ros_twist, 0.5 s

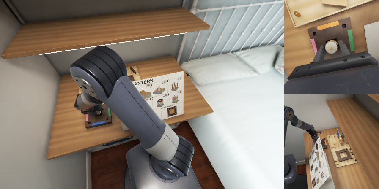R 451 309 67, 34 0 -94, 1 -100 0, 47. Base. Camera 12 134 735, 58 -17 -80, -28 -96 0

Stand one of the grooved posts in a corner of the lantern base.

twist: {linear: {x: -0.015, y: 0.002, z: 0.056}, angular: {x: 0.01, y: -0.02, z: 0.00}}
gripper: {position: 0.047}
cmd_vel: {linear: {x: 0.000, y: 0.000}, angular: {z: 0.000}}
